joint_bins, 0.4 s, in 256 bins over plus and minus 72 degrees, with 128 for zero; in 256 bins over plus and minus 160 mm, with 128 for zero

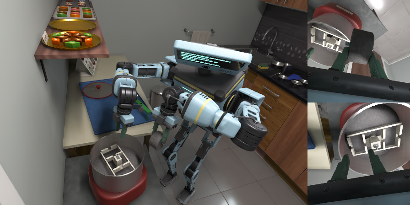R joints 123 22 -86 83 -94 93 -112, 589 -102 213, 17 -2 -98, 13 99 0, 44. L joints 133 24 -88 104 92 -93 85, 497 68 266, 26 2 -96, -9 100 -1, 46. Torso joints 408. Base. Camera 971 439 870, -61 -55 -58, -72 69 10

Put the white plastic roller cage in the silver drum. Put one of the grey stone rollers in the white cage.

130 148 131 156 132 132 135 102 123 113 125 89 120 137 92 76 128 128 128 128
